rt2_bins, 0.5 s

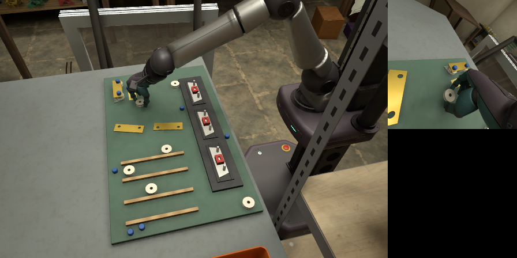R 664 -113 30, 0 0 -100, 64 -77 0, 19, tips 15 23 124, 15 71 126, 6 43 75, -10 40 66, -22 39 59. Base. Camera 655 669 737, -15 -65 -75, -97 23 1

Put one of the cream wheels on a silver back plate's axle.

0 128 127 130 128 128 128 254 129 137 126 129 119 125 128 128 126 128 128 125 129 129 126 128 128 128
